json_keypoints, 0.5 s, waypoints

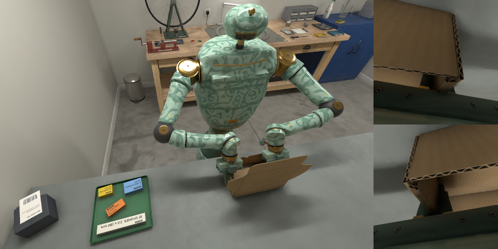R 453 -117 28, 44 -4 -90, -3 100 -6, 12. L 445 129 23, 50 5 -87, 0 100 5, 11. Base. Camera 808 -357 824, -69 9 -72, 16 99 -3
{"right": {"points": [401.2, -112.4, 136.4, 454.0, -133.0, 29.4, 452.9, -100.9, 27.6]}, "left": {"points": [385.1, 123.6, 127.0, 444.9, 144.6, 24.0, 445.0, 113.9, 22.4]}, "base": [0.0, 0.0, 0.000]}

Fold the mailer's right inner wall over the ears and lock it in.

{"right": {"points": [393.9, -112.8, 122.2, 454.2, -132.5, 19.4, 453.3, -103.9, 17.3]}, "left": {"points": [385.4, 123.3, 120.4, 445.1, 146.2, 17.8, 445.3, 117.7, 15.6]}, "base": [0.2, 0.3, 0.000]}
